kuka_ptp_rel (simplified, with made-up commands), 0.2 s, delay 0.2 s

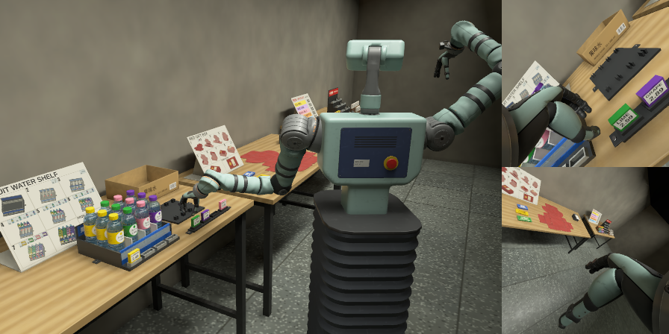R joints 7 130 22 86 152 -94 41, 382 -410 611, 0 0 -100, 100 0 0, 81, tips 13 -10 103, 18 89 104, 3 90 105. L joints 37 4 109 112 25 -87 -25, 185 645 85, 8 14 -99, -48 -86 -16, 26, tips 12 -20 105, 18 -58 105, 3 -58 106. Torso joints 375. Base. Camera -1354 420 759, 95 -2 -30, -2 -100 0

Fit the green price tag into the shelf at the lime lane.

L: PTP_REL {A1 -0.16, A2 -1.28, A3 -0.21, A4 -1.03, A5 -0.39, A6 2.94, A7 -0.80}
L: GRIP(26.2)
